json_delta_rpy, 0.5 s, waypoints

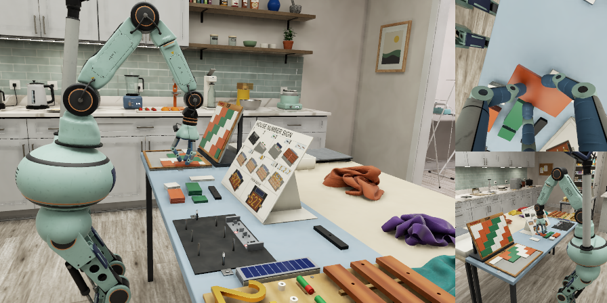R 352 -52 893, -14 2 -99, 97 -18 -14, 34, tips 0 -16 142, 28 9 146, -28 9 146. Base. Camera -56 -1372 1232, 41 89 -21, 91 -41 3

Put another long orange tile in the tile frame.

{"arm": {"position": {"x": 32.7, "y": 200.1, "z": 0.5}, "rotation": {"roll": 0.7, "pitch": -0.1, "yaw": 1.8}, "grip": 0.14, "thumb": {"thumb_x": 0.0, "thumb_y": 0.2, "thumb_z": -0.1}, "index": {"index_x": -17.9, "index_y": -3.2, "index_z": -5.9}, "middle": {"middle_x": 18.0, "middle_y": -3.2, "middle_z": -6.0}}, "base": {"forward": 0.0, "left": -0.1, "turn_left": 0.0}}
